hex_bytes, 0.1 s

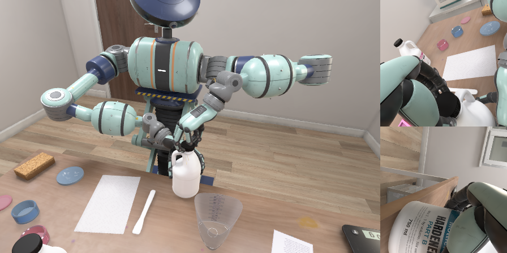R 11 524 538, 21 50 -84, 97 0 24, 84, tips 15 -4 125, 21 95 126, 4 97 125, -12 96 121. L 15 396 526, -2 100 -2, 86 3 50, 34, tips 15 -23 124, 24 -73 125, 6 -72 126, -10 -44 55. Camera 1348, 3 53 85, 100 -5 0

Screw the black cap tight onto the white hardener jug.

80080080080080080046C8008008008008008008008008008008008007FF7FE7FA800800800CA58038F084680978381F80478A829800800800
